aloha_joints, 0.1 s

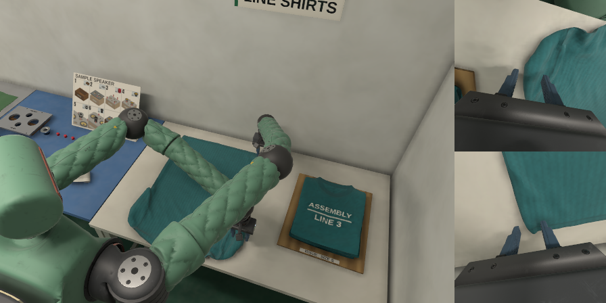R joints 93 26 -128 54 115 -62 21, 1014 -338 821, 0 0 -100, 1 100 0, 42. L joints 91 -13 -112 92 -90 68 -75, 514 -376 848, 0 0 -100, 1 100 0, 48. Torso joints 709. Base. Camera -169 -562 2059, 66 23 -72, 33 -94 0
[1.588, -0.233, -1.955, 1.607, -1.577, 1.181, -1.311, 0.43, 1.616, 0.461, -2.237, 0.937, 2.015, -1.083, 0.363, 0.38, 0.709, 0.000, 0.000, 0.000]

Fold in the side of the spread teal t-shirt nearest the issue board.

[1.581, -0.234, -1.963, 1.605, -1.584, 1.175, -1.311, 0.43, 1.611, 0.459, -2.236, 0.933, 2.014, -1.082, 0.362, 0.38, 0.708, 0.000, 0.000, 0.001]
